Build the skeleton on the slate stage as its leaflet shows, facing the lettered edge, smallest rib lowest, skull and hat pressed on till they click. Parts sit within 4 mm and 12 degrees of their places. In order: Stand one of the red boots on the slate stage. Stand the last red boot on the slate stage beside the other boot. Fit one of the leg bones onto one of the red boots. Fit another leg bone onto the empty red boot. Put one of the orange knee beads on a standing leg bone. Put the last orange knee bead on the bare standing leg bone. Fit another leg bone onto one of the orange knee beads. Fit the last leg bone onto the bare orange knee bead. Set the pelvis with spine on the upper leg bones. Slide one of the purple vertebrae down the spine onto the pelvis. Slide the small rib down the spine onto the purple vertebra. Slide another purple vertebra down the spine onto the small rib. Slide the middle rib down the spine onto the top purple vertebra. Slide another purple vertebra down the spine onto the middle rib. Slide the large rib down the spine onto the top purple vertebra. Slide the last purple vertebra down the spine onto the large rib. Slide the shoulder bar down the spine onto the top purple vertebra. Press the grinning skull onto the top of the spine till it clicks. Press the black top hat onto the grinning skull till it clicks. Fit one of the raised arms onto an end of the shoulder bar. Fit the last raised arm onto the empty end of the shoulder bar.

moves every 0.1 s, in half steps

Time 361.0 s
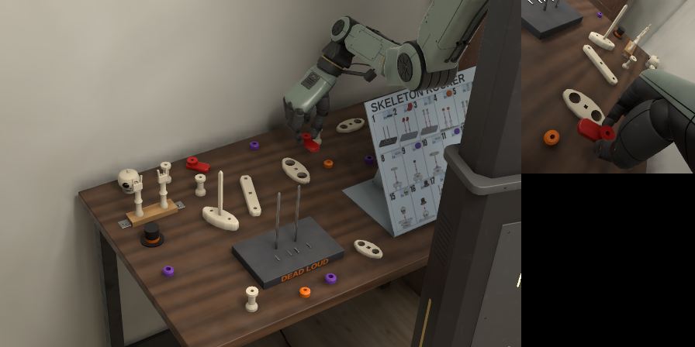C536 R535782681500600501418501443008t519536648i521575650m508553578r486550569e588702625

R477434446500500497500
R475434435
R474436427
R475440422
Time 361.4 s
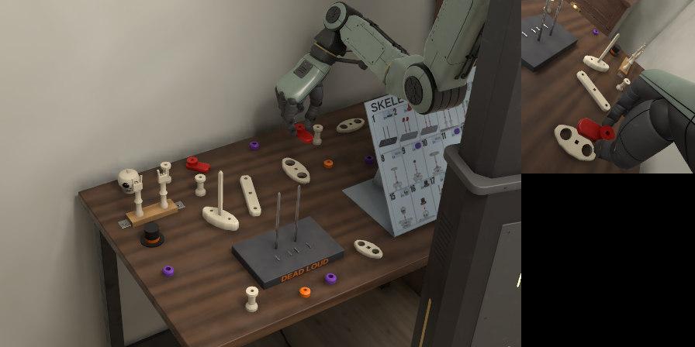C536 R530767667502600502418502443009t519537648i521575650m508554576r486551568e591706612

R477446419498500499500
R479452413
R479458410
R481462407
